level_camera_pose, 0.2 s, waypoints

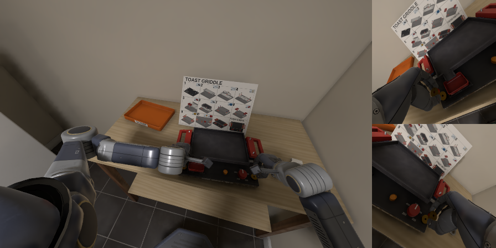R 300 535 250, 0 100 1, 16 -1 99, 18, tips 16 31 124, 22 64 125, 3 65 126, -13 60 122, -28 61 110. L -7 533 298, 0 100 0, -16 0 -99, 18, tips 16 -31 124, 21 -63 125, 4 -65 126, -12 -58 122, -28 -60 110. Base. Camera 628, 0 71 70, 100 0 0
R575634312500600501516499599018t500500500i500500500m500500500r500500500l500500500 L498633325500600500484500401018t500500500i500500500m500500500r500500500l500500500 B500500500

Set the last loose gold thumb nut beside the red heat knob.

R575641312500600500516500599004t501512497i499493498m500496498l500501500 L498640324500600500484500401003t500492498i499505499m500505498r500499500
